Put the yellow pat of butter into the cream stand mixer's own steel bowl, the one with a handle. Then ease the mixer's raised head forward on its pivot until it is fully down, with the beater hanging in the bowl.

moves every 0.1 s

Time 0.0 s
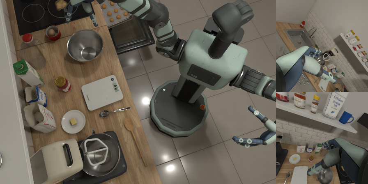C571 R449669372492590456402500517081t513490603i518589604m503590605r489590602e515678384 L574665281411508544537458583081t513510603i518411604m503411605r489410602e664703300

R501500502 L501499502
Rm500499500
Ri498500500m500484499r500491501 L500500501
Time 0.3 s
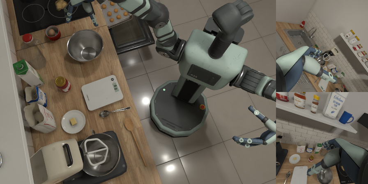C571 R449669372492590457402500517081t513490603i518589604m503588605r489590602e515678384 L575665281411508544537458583081t513510603i518411604m503411605r489410602e664703300

R500499501i496500500m500463488r500464495 L500500501
Ri496500500m501453468r502447472
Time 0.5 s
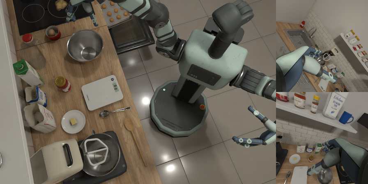C571 R449669372492590457402500517073t513490603i515589604m503561599r489564601e515678384 L574666281411508544537458583081t513510603i518411604m503411605r489410602e664703300

Ri497500500m502466463r502458456
Rr502482465
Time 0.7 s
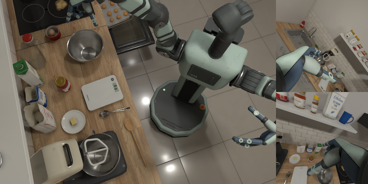C571 R449669372492590457402500517061t513490603i513589604m505538571r491534568e515678384 L574666281411508544537458583081t513510603i518411604m503411605r489410602e664703300

Rr501497483
Rm500499495r500499494
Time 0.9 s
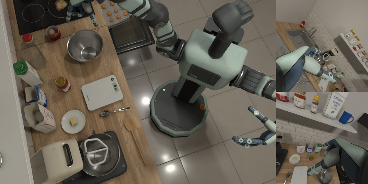C571 R449669372492590457402500517061t513489603i513589604m505537566r492533560e515678384 L574665281411508544537458583081t513510603i518411604m503411605r489410602e664703300

Rm500500496r500500495
R498504500503501498500t500503501i500497501
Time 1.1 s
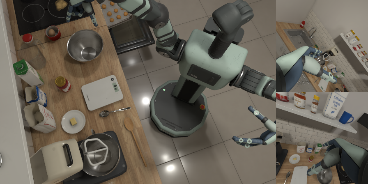C571 R449669372493590457402500518061t513489603i513589604m505537563r491533557e515678384 L574665281411508544537458583081t513510603i518411604m503411605r489410602e664703300

R494511497508502496500t500505501i500496501
R491518495513502494500t500504501
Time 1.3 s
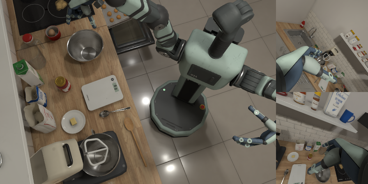C571 R447672372495593463402503519055t513493604i513585605m505537563r491534556e515678382 L575665281411508544537458583081t513510603i518411604m503411605r489410602e664703300

R489522494516503493500t500504501i500495501
R488524495516503492500t500503501
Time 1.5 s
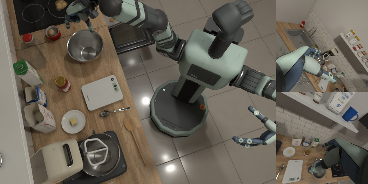C571 R444678370501597478403507522052t513495605i513582606m505537563r491534556e513680376 L574666281411508544537458583081t513510603i518411604m503411605r489410602e664703300

R488524496516503492500t500512502i500488502m500500499r500500499
R487525496517503492500t500501500i500499500m500500499r501500500
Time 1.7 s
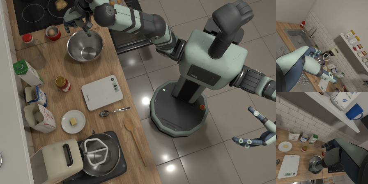C571 R442682370506599486403509524044t513501606i513577607m505537562r492534555e512681374 L574666281411508544537458583081t513510603i518411604m503411605r489410602e664703300

R486527496518502493500t500501499i500500499m501500500r500500501
R484530496518502494500t500506500i500493500m500500499r500500499e485516475
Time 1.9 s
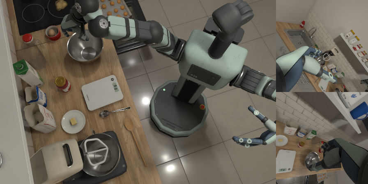C571 R439688369511599499404511527046t513500605i513578606m506537562r492534556e510683369 L574665281411508544537458583081t513510603i518411604m503411605r489410602e665703300

R483531496517501494500t500524500i501475499m500500497r500500498
R481534495517501495500t500498499i500503499m500500501r500501500
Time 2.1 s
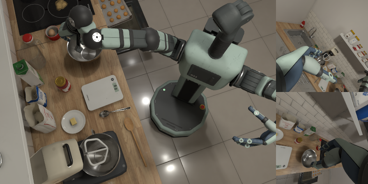C571 R436694368515598512405511529025t513512606i513563606m505537560r492534554e507687364 L574666281411508544537458583081t513510603i518411604m503411605r489410602e665703300

R479537495518501496500r500500501
R477542495518501497500m500500502
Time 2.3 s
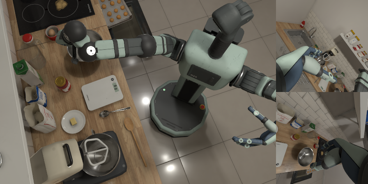C571 R431703367518595525406510531042t513502605i513577605m505537562r492534555e504690360 L574666281411508544537458583081t513510603i518411604m503411605r489410602e664703300

R475545494517500498500
R473547493515500500500
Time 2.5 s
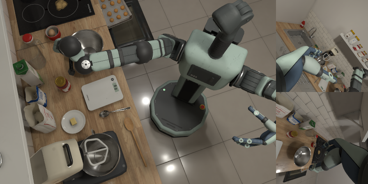C571 R426712366520591536406507532046t513499604i513579605m505537562r492534555e501695356 L574665281411508544537458583081t513510603i518411604m503411605r489410602e665703300

R473547491512500502500
R474548490509500504500
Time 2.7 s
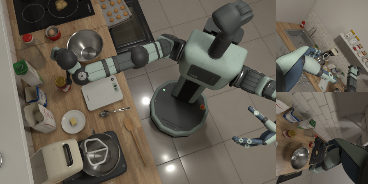C571 R419722364518588544406503533047t513499604i513579605m505537562r492534555e497700353 L574666281411508544537458583081t513510603i518411604m503411605r489410602e665703300

R476545489506500506500
R477545487503501508500
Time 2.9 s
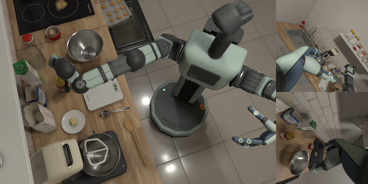C571 R414732361514587547406497533047t513499604i513579605m505537562r492534555e494703352 L574666281411508544537458583081t513510603i518411604m503411605r489410602e665703300

R478545486500502510500
R479546484497502511500
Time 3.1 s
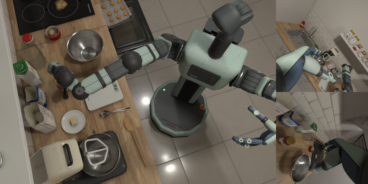C571 R409741357509588547407491535047t513499604i513579605m505537562r492534555e491707351 L574665281411508544537458583081t513510603i518411604m503411605r489410602e665703300

R481546483495503512500
R484546482492505513500
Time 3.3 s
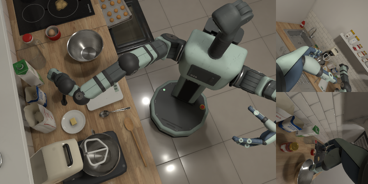C571 R405751353502590543409484538047t513499604i513579605m505537562r492534555e488711351 L574665281411508544537458583081t513510603i518411604m503411605r489410602e665703300

R488544482490506513500
R492542482488506513500
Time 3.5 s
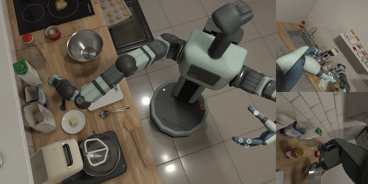C571 R402761349495593536412478543047t513499604i513579605m505537562r492534555e486714351 L574665281411508544537458583081t513510603i518411604m503411605r489410602e665703300

R495539482488506513500
R498535483487507513500
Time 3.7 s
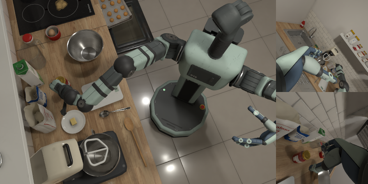C571 R400769344488595529417474549047t513499604i513579605m505537562r492534555e484716351 L574665281411508544537458583081t513510603i518411604m503411605r489410602e665703300

R500534484487507512500
R502533485486507511500
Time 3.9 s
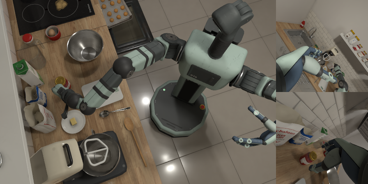C571 R400776341481596520422472556047t513499604i513579605m505537562r492534555e483718351 L574665281411508544537458583081t513510603i518411604m503411605r489410602e665703300

R504531486486507511500
R506529486485507510500
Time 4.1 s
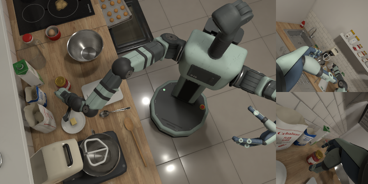C571 R400783337474596511427472563047t513499604i513579605m505537562r492534555e482720351 L574665281411508544537458583081t513510603i518411604m503411605r489410602e665703300

R508529487485507509500
R509528487485507509500
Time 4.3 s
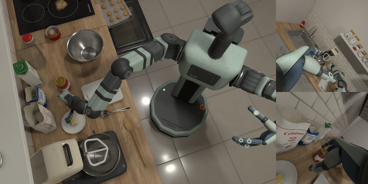C571 R402790333466594500433476571047t513499604i513579605m505537562r492534555e480723351 L574665281411508544537458583081t513510603i518411604m503411605r489410602e665703300

R510529487485507509500
R510528488485507509500
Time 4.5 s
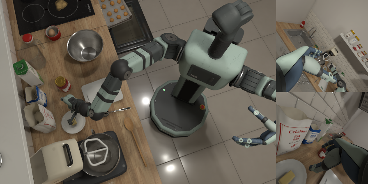C571 R403795330462592494437479575047t513499604i513579605m505537562r492534555e480724351 L574665281411508544537458583081t513510603i518411604m503411605r489410602e665703300

R511528488484507509500
R512526489484507509500
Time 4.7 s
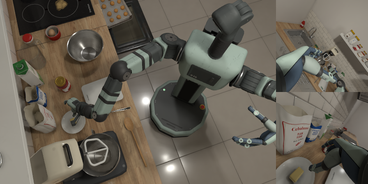C571 R405801327455588486442484580047t513499604i513579605m505537562r492534555e479727351 L574665281411508544537458583081t513510603i518411604m503411605r489410602e665703300

R513526490485506508500
R512524491486505507500
